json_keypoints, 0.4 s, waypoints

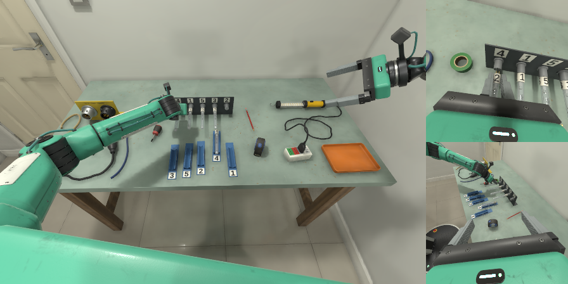R 645 -258 359, 25 80 -54, 97 -16 20, 110. L 795 279 74, 70 13 -70, 17 -98 0, 17. Camera 132 11 678, 63 9 -77, 14 -99 0
{"right": {"points": [615.9, -354.3, 424.5, 582.5, -247.7, 346.1, 708.1, -268.2, 372.6]}, "left": {"points": [711.2, 263.8, 158.8, 798.3, 260.9, 74.3, 792.0, 296.9, 74.4]}}

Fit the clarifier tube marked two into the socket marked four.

{"right": {"points": [616.0, -354.3, 424.4, 582.8, -247.8, 345.8, 708.4, -268.2, 372.5]}, "left": {"points": [715.8, 264.0, 158.2, 802.5, 264.9, 73.9, 797.3, 293.9, 74.0]}}
